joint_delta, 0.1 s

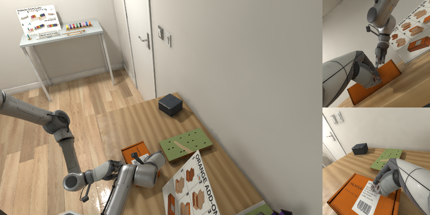R joints 37 36 -52 94 54 -37 56, 662 -43 75, -18 66 -73, 98 20 -6, 0, tips 17 41 134, 18 60 135, 7 47 80, -11 43 71. L joints 34 18 -95 84 -59 -85 116, 538 -45 40, 81 -8 -59, -58 6 -81, 0, tips 17 -40 135, 17 -60 135, 7 -47 80, -11 -43 71. Torso joints 852. Base. Camera 497 -608 908, 30 69 -66, 90 -43 -4

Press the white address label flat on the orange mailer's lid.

R497497499496495501500500t500500500i500501501m500500500r500500500 L500500500499501501501501t499500500i500499500r500500500 B500500500
